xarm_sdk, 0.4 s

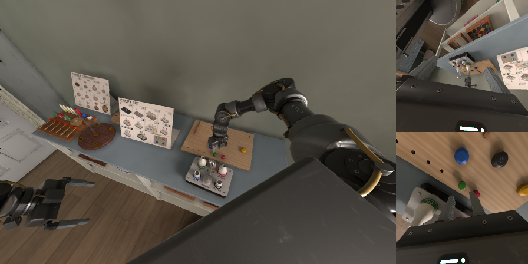R 483 -346 105, 0 1 -100, 1 -100 -1, 35. L 389 249 319, -7 -57 -82, 99 -13 0, 110. Base. Camera 120 -35 815, 58 -29 -76, -45 -89 0
right.set_servo_cartesian([482.5, -346.0, 104.7, -179.7, -0.2, 0.8])
right.set_gripper_position(269)
left.set_servo_cartesian([389.0, 249.4, 319.4, 179.7, 35.1, 82.4])
left.set_gripper_position(850)
base.move(0.0, 0.0, 0.0)

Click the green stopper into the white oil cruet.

right.set_servo_cartesian([488.6, -347.0, 65.8, -179.9, -0.1, 0.7])
right.set_gripper_position(293)
left.set_servo_cartesian([388.8, 249.3, 319.3, 179.8, 35.2, 82.3])
